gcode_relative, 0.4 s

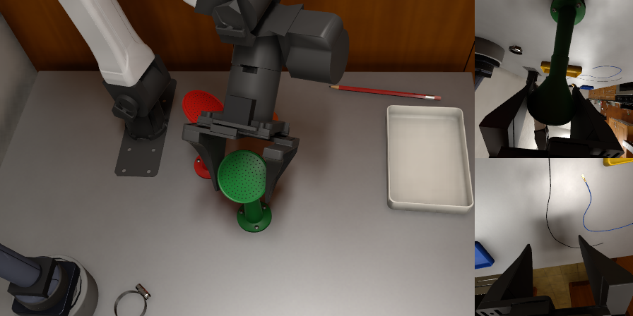R 397 -295 125, 3 -1 -100, 0 100 -1, 75. L 247 123 113, -17 -75 -64, 98 -22 0, 62. Camera 329 -197 675, -14 54 -83, 99 10 -10

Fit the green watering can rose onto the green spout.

T2 G91 G1 X3.0 Y-0.2 Z0.1 A-0.3 B-0.1 C10.1 S52.1
